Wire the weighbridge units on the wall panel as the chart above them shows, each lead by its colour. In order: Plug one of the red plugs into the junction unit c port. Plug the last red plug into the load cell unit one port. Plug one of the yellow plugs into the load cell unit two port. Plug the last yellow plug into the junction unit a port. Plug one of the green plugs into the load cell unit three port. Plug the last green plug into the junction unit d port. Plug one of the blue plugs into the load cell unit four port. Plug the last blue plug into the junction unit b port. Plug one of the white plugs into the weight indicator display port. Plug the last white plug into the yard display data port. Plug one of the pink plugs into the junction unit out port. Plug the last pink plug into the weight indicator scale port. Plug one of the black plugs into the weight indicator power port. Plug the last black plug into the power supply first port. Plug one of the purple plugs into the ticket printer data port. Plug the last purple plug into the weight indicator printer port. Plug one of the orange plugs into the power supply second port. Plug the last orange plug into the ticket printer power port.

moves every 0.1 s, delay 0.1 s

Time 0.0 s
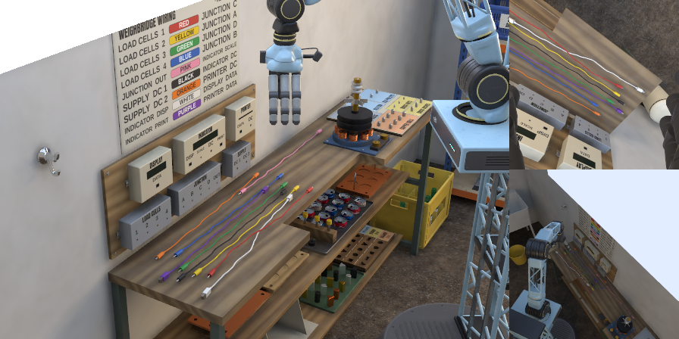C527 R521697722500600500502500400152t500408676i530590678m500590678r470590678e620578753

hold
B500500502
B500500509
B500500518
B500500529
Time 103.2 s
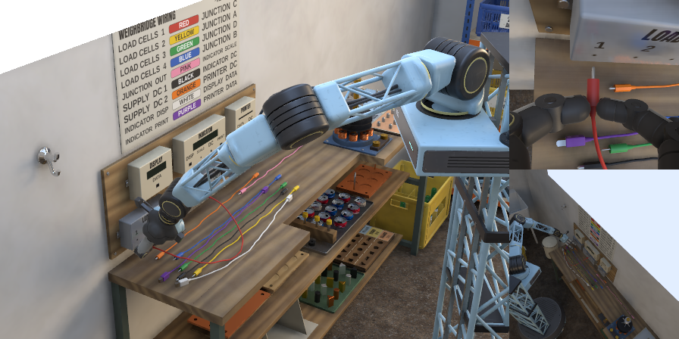C527 R428794694464582545557481580005t500484659i530596676m500512660r470596676e523661613

R496498502
R496498503
R496499504
R497499504
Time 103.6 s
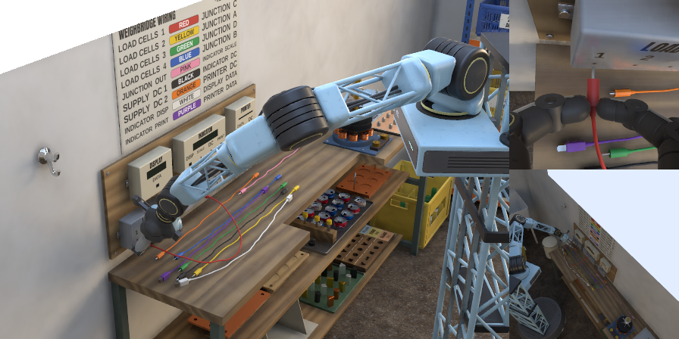C527 R426794695464582545557481580005t500484659i530596676m500512660r470595676e523662613

R497499503
R497499502
R497499502
Ri500499500r500499500
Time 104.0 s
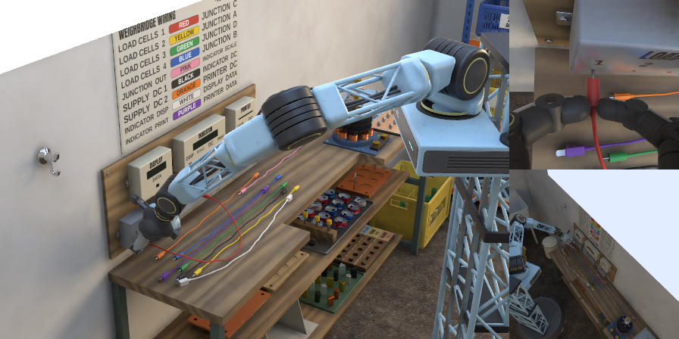C527 R425793696464582545557481580005t500484659i530596676m500512661r470595676e522663614

Rt500514491m500480487
R499500501t500516490m500476484
Rt500518488m500473481
Rt500520485m500470477
Rt500522484m500467475
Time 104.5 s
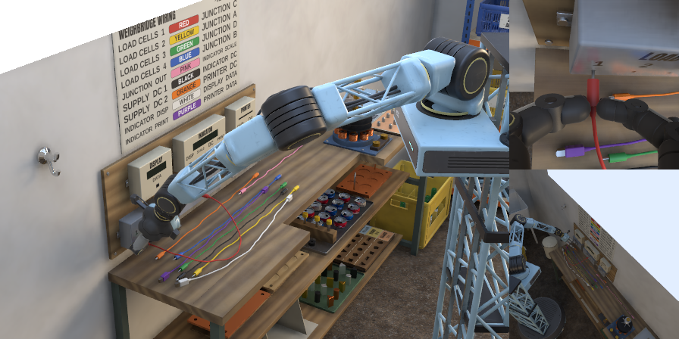C527 R425793696464582545557481580005t500484659i530595676m500512661r470594676e522663614

Re502507497
Re505509494
Re506511493
R499500501503498505500
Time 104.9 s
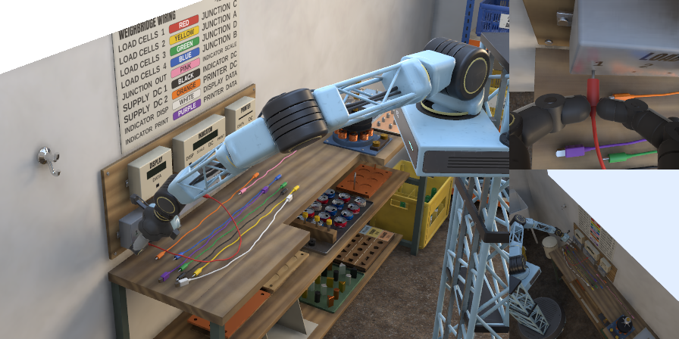C527 R425793696464582545557481580005t500484659i530595676m500512661r470594676e523664613

R500501501508497511500
R500500501511496515500m500468475
R501501500512496517500t500520486i500499501m500471478r500499500
R501500501512496517500t500517489i500497501m500475483r500497501
